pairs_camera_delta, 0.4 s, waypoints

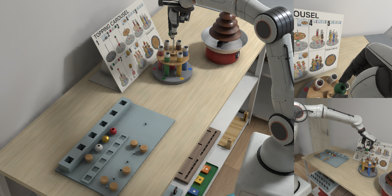R 113 -297 1930, -9 77 63, -11 -64 76, 11, tips 22 44 177, 22 90 178, 9 64 89, -14 61 79, -31 60 72. Base. Camera 1290, 0 -76 -66

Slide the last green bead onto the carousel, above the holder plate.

position x=+18 y=-23 z=+22 rotation rx=+0.7 ry=+5.5 rz=+4.0 grip=-11 thumb thumb_x=+0 thumb_y=+7 thumb_z=-2 index index_x=+1 index_y=-7 index_z=-2 middle middle_x=+0 middle_y=-1 middle_z=+1 ring ring_x=+0 ring_y=+0 ring_z=+0 little little_x=+1 little_y=+0 little_z=+1 | base forward=+0 left=+0 turn_left=+0.0
